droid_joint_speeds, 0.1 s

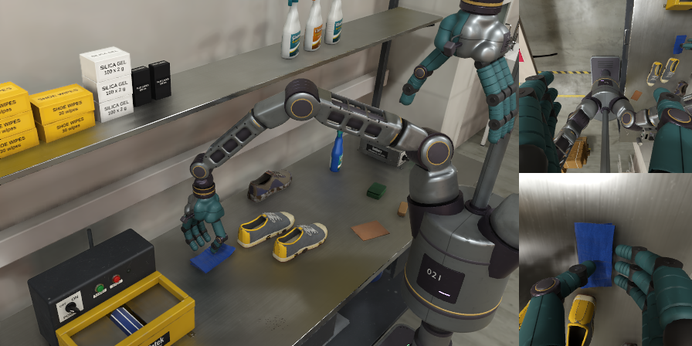R joints 37 52 -25 73 12 46 27, 532 -781 57, 0 6 -100, 9 -99 -6, 39, tips 0 -35 232, 37 32 234, 0 32 234, -37 32 234. L joints -48 15 -4 63 -15 115 129, 453 -3 878, 0 0 -100, 0 -100 0, 202, tips 0 120 232, 37 -117 234, 0 -117 234, -37 -117 234. Torso joints 297. Camera 1593 406 1373, -64 -56 -53, -68 73 5

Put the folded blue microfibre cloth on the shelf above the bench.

[0.00, 0.06, 0.02, 0.04, 0.02, -0.10, 0.00, 0.81, 0.000, 0.000, 0.000, 0.000, 0.000, 0.000, 0.000, 0.000, 0.000, 0.000, 0.000, 0.000, 0.00, 0.00, 0.00, 0.00, 0.00, 0.00, 0.00, 0.00, 0.000, 0.000, 0.000, 0.000, 0.000, 0.000, 0.000, 0.000, 0.000, 0.000, 0.000, 0.000, 0.000]
